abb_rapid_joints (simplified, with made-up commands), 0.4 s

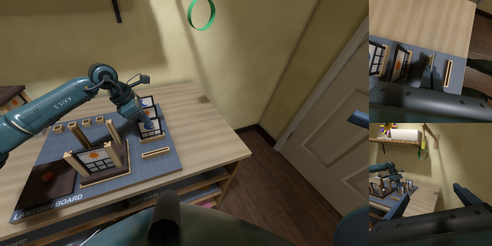R joints -25 35 83 144 -64 69 -35, 278 -347 346, 87 49 -7, 48 -81 33, 110. L joints 69 36 -64 94 -93 82 -22, 500 84 115, 4 -43 -90, -97 -24 7, 3. Torso joints 326. Base. Camera 111 -8 478, 72 -7 -69, -10 -100 0
T_ROB_R: MoveAbsJ [-25.4,35.0,83.1,143.8,-63.9,68.9,-34.8], v10, fine, tool0;
T_ROB_R: g_MoveTo 110.0;
T_ROB_L: MoveAbsJ [69.4,35.6,-64.3,94.2,-93.0,82.0,-21.9], v10, fine, tool0;
T_ROB_L: g_MoveTo 3.0;
Set_torso [325.7];
Set_base [0.0,0.0,0.0];

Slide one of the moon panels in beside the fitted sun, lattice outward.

T_ROB_L: MoveAbsJ [73.9,36.4,-62.3,97.0,-92.1,85.1,-11.9], v150, fine, tool0;
T_ROB_L: g_MoveTo 0.0;
Set_base [-0.3,0.2,0.0];
